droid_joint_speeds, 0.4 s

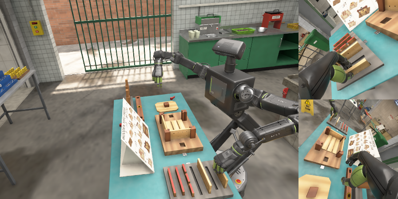R joints 117 74 -92 109 119 -76 -23, 403 -273 257, 0 0 -100, 50 87 0, 46, tips 15 16 124, 24 77 125, 6 77 125, -10 40 66, -21 39 59. L joints 34 103 -50 116 90 -35 5, 389 430 69, 1 1 -100, -97 25 0, 7, tips 15 -33 125, 24 -56 126, 6 -56 126, -10 -41 66, -21 -39 60. Torso joints 343. Base. Camera 938 972 903, -29 -82 -49, -93 36 -6

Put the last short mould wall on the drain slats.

[0.02, -0.02, 0.02, -0.02, 0.02, -0.04, 0.01, 0.52, 0.000, 0.000, 0.000, 0.000, 0.000, 0.000, 0.000, 0.000, 0.000, 0.000, 0.000, 0.000, 0.000, 0.000, 0.000, 0.02, 0.02, 0.03, 0.02, 0.03, -0.04, 0.00, 1.00, 0.004, -0.034, -0.013, -0.004, 0.016, -0.007, -0.002, 0.014, -0.009, 0.000, 0.000, -0.012, 0.003, -0.001, -0.012, 0.000, 0.000, 0.000, 0.000]
